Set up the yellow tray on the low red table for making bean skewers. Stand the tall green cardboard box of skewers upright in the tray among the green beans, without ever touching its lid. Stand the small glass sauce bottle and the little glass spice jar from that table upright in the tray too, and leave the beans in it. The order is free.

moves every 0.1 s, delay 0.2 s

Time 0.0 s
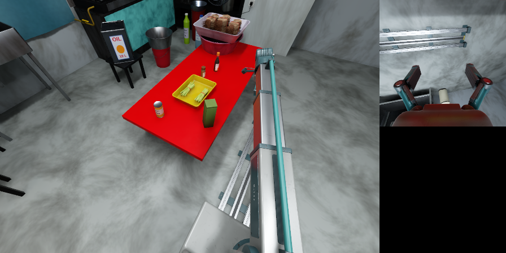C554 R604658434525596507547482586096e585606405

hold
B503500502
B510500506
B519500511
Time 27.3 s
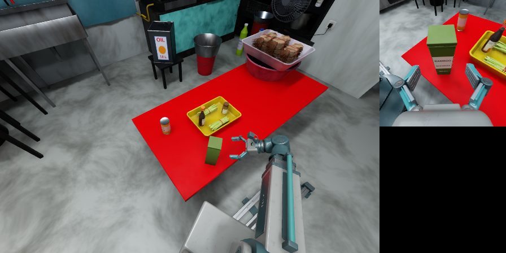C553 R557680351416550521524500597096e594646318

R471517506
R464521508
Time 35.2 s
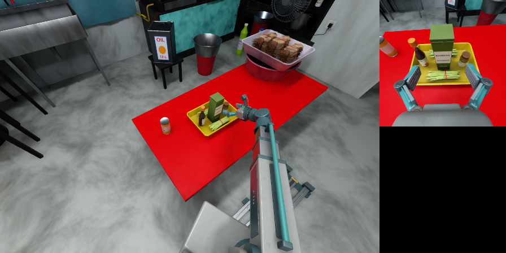C553 R565675416451550571582500557096e586642351

hold
hold
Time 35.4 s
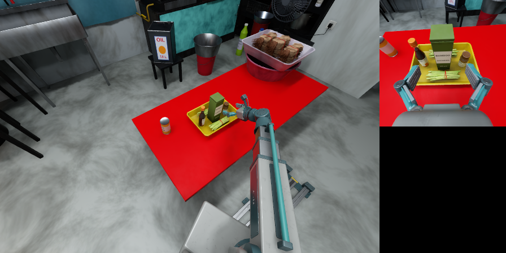C553 R565675416451550571582500557096e586642352

hold
hold
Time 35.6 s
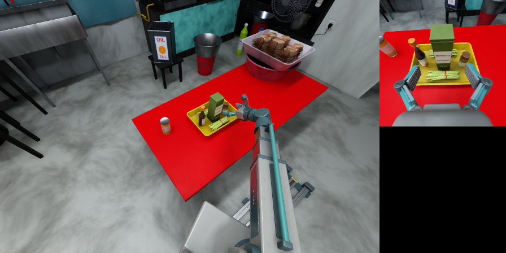C553 R565675416451550571582500557096e586642352

done
